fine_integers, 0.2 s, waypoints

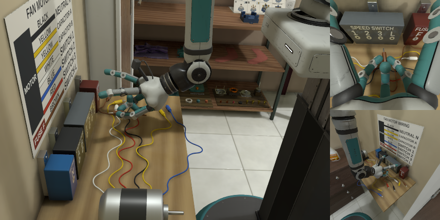R 581 79 64, 83 3 -56, -43 -61 -67, 86, tips 0 -119 127, 112 -36 129, 7 11 146, 13 -17 93, -12 -5 146. Base. Camera 492 847 556, -4 -85 -53, -100 1 7
58136,7856,6396,-22019,10585,-11458,8578,0,-11883,12727,11218,-3607,12916,684,1065,14567,1289,-1680,9325,-1184,-544,14623,0,0,0

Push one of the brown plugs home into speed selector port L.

58201,6221,6323,-21629,11895,-11891,8278,0,-11894,12715,11216,-3601,12922,379,723,14350,1280,-1677,9393,-815,-189,14335,-4,1,1
